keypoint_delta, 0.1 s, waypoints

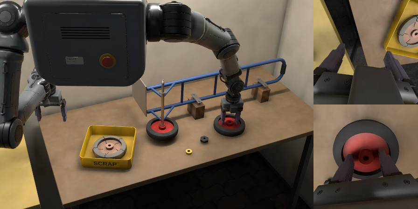R 351 1201 1552, 0 100 0, 100 0 9, 58. L -426 1026 1347, 0 100 0, 100 0 -1, 94. Base. Camera 1242, 0 58 81, 100 0 0

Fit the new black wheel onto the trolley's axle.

R500504500501501500501500500 L500500500 B500500500
